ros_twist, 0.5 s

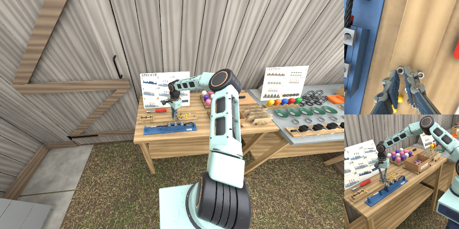R 625 37 41, 1 1 -100, 87 50 1, 12. Base. Camera 0 126 725, 68 -8 -73, -12 -99 0

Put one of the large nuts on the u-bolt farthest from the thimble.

twist: {linear: {x: -0.037, y: 0.027, z: 0.052}, angular: {x: -0.02, y: -0.01, z: 0.56}}
gripper: {position: 0.000}
cmd_vel: {linear: {x: 0.000, y: 0.000}, angular: {z: 0.000}}
